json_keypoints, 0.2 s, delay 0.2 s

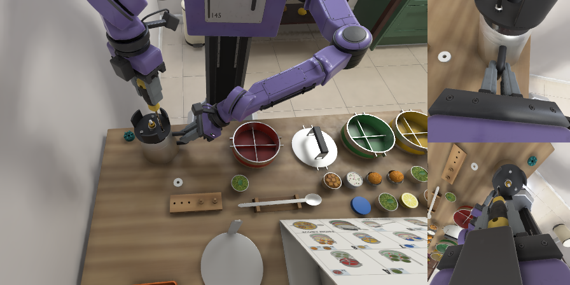R 546 -206 284, 0 1 -100, -58 -82 -1, 33. L 522 -150 62, 10 -76 -65, -99 -13 0, 14. Base. Camera 895 -59 674, -50 0 -87, -2 100 1
{"right": {"points": [545.4, -207.9, 404.2, 561.3, -184.8, 284.5, 530.6, -228.0, 283.9]}, "left": {"points": [509.9, -59.3, 139.4, 505.5, -152.4, 62.0, 538.9, -147.9, 62.0]}, "base": [0.0, 0.0, 0.000]}

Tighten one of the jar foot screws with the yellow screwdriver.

{"right": {"points": [546.8, -206.3, 409.3, 551.2, -184.7, 289.4, 541.6, -226.7, 289.2]}, "left": {"points": [510.1, -59.0, 138.7, 512.3, -151.5, 61.6, 532.1, -148.8, 61.6]}}
